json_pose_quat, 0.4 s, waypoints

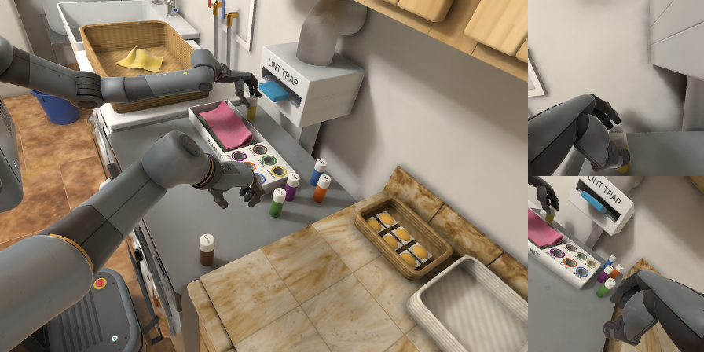R 499 -264 146, 14 0 -99, 99 1 14, 34, tips 17 21 123, 26 72 125, 6 72 124, -15 72 121. L 808 180 82, 38 -38 -84, -90 -38 -22, 45, tips 17 -16 123, 26 -77 124, 6 -77 125, -15 -77 121. Base. Camera 254 -660 668, 45 57 -69, 85 -52 13
{"right": {"position": [0.499, -0.264, 0.146], "rotation": [0.048, 0.703, 0.708, 0.050], "gripper": 0.034, "thumb": [0.017, 0.021, 0.123], "index": [0.026, 0.072, 0.125], "middle": [0.006, 0.072, 0.124], "ring": [-0.015, 0.072, 0.121]}, "left": {"position": [0.808, 0.180, 0.082], "rotation": [0.050, 0.785, -0.552, 0.275], "gripper": 0.045, "thumb": [0.017, -0.016, 0.123], "index": [0.026, -0.077, 0.124], "middle": [0.006, -0.077, 0.125], "ring": [-0.015, -0.077, 0.121]}, "base": [0.000, 0.000, 0.000]}

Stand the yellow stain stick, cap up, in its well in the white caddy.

{"right": {"thumb": [0.017, 0.021, 0.124], "middle": [0.006, 0.072, 0.125]}, "left": {"position": [0.808, 0.180, 0.074], "rotation": [0.050, 0.785, -0.552, 0.276], "gripper": 0.041, "thumb": [0.017, -0.020, 0.123], "index": [0.026, -0.074, 0.124], "middle": [0.006, -0.074, 0.125], "ring": [-0.015, -0.074, 0.121]}}
